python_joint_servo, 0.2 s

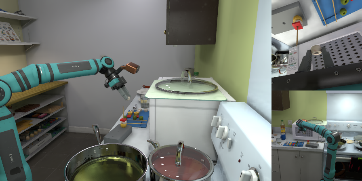R joints -44 -10 98 -35 76 69, 541 293 199, 57 -22 -79, 35 93 0, 28. Base. Camera 642 -783 491, -5 97 -23, 100 5 -2
arm.servo_j([-0.771, -0.173, 1.713, -0.610, 1.332, 1.200])
arm.gripper.move(0.028)
base.move(0.000, 0.000, 0.000)

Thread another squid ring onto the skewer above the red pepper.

arm.servo_j([-0.730, -0.242, 1.758, -0.586, 1.308, 1.121])
arm.gripper.move(0.027)
